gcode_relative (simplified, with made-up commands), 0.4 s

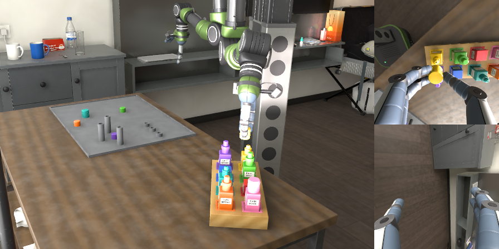R 224 -540 155, 26 -58 -77, 31 -71 63, 126, tips 0 -75 146, 12 74 147, -12 74 147. L 130 601 154, 1 -2 -100, 35 94 -2, 19, tips 0 19 145, 12 -17 146, -12 -18 147. Base. Camera 430 1627 574, -12 -92 -36, -99 12 2

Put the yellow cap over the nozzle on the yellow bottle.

T2 G91 G1 X-4.8 Y1.4 Z-7.4 A0.0 B0.0 C0.3 S4.1
